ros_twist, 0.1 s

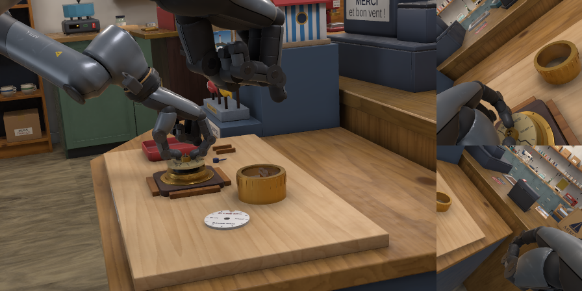R 516 -193 1085, 8 3 -100, 92 37 8, 0, tips 35 77 95, 30 110 120, 6 40 65, -13 38 60. L 551 290 904, -1 0 -100, -99 -15 1, 4, tips 18 -31 107, 25 -59 109, 6 -45 64, -14 -43 56. Camera 383 -698 1195, 22 94 -26, 97 -24 -7

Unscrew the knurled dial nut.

right_twist: {linear: {x: 0.000, y: -0.001, z: 0.000}, angular: {x: 0.00, y: 0.00, z: 0.00}}
right_gripper: {position: 0.000}
right_thumb: {thumb_x: 0.000, thumb_y: 0.000, thumb_z: 0.000}
right_index: {index_x: 0.000, index_y: 0.000, index_z: 0.000}
right_middle: {middle_x: 0.000, middle_y: 0.000, middle_z: 0.000}
right_ring: {ring_x: 0.000, ring_y: 0.000, ring_z: 0.000}
left_twist: {linear: {x: -0.007, y: 0.003, z: 0.001}, angular: {x: -0.03, y: 0.03, z: 1.99}}
left_gripper: {position: 0.000}
left_thumb: {thumb_x: 0.000, thumb_y: 0.000, thumb_z: 0.000}
left_index: {index_x: 0.000, index_y: 0.000, index_z: 0.000}
left_middle: {middle_x: 0.000, middle_y: 0.000, middle_z: 0.000}
left_ring: {ring_x: 0.000, ring_y: 0.000, ring_z: 0.000}
